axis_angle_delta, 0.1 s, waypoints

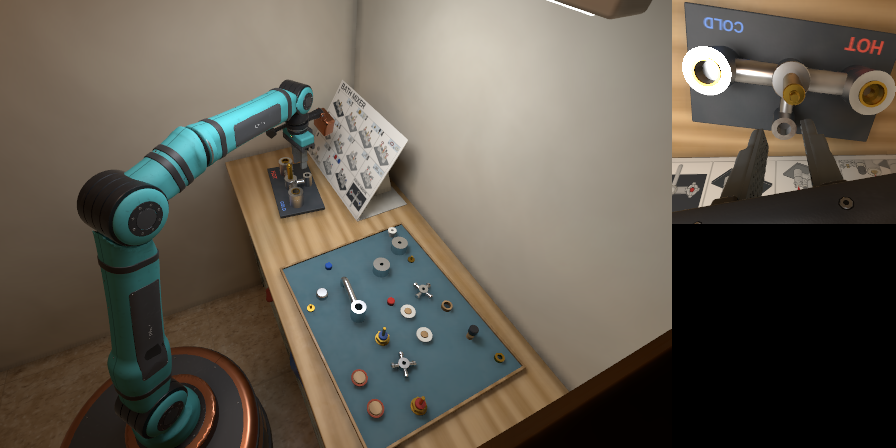R 769 220 118, 0 0 -100, 8 100 0, 31. Camera 214 -563 825, 46 51 -73, 74 -67 0

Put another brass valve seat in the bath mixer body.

position: -0.4 -7.0 -0.3; rotation: -0.02 0.00 1.00 11.0
